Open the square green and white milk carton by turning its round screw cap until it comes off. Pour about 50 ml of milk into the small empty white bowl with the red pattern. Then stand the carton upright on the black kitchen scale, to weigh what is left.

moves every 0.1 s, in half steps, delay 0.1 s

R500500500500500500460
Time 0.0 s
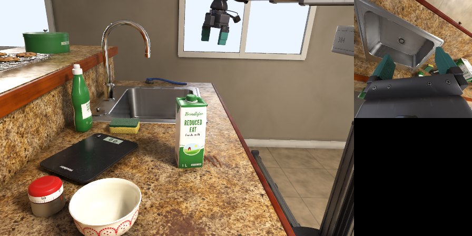C521 R540521526490600502556507418094e567472513

R495500492500500500460
R486500483500500500460
R471500462
R455500440498502498461
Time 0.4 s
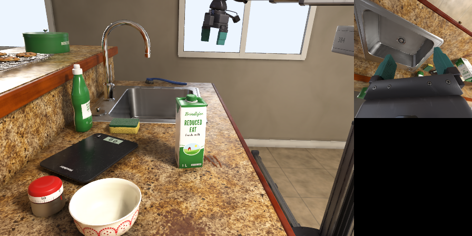C521 R539521524490600502556507418082e566472511

R443500417
R437500403496502498500
R437500395496502498500
R440500393498502496500
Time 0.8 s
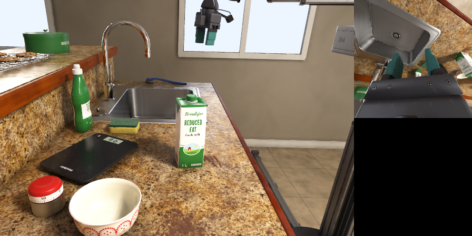C521 R528521508492600500555505417048e557472500

R444500390498502496500
R450500388
R454500386498502498500
R460500383498502498500
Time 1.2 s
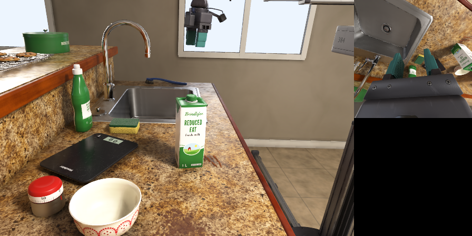C521 R517521487494600500554503416048e546472484

R463500381498502498500
R467500380498502498500
R473500380498502496500
R477500380
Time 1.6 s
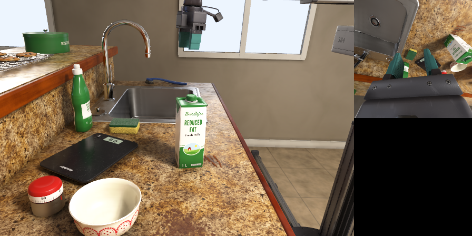C521 R510521464495600499553502415048e538472465

R483500379
R487500377500502498500
R491500376
R495500378500502496500
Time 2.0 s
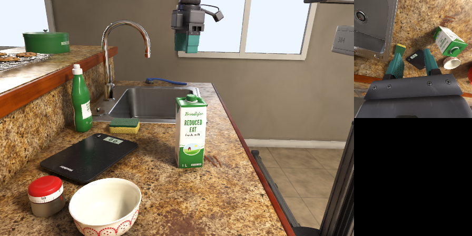C521 R507521440497600499552501415048e534472445

R501500377
R505500375500502498500
R510500381500502498500
R512500388500502498500
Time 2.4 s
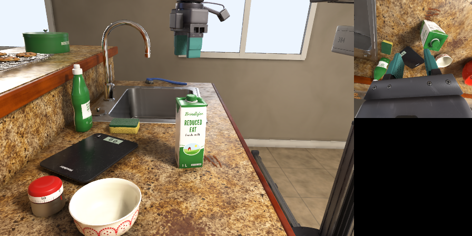C521 R507521416499600500551501414048e532472425

R512500413
R511500439
R505500467
hold
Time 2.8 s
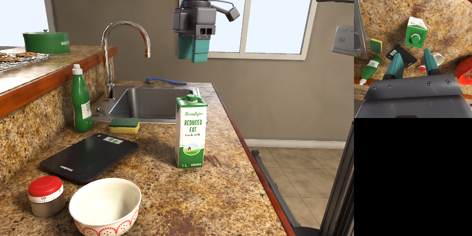C521 R510521401499600500551500414048e533472410

hold
hold
hold
R500510500e498510500
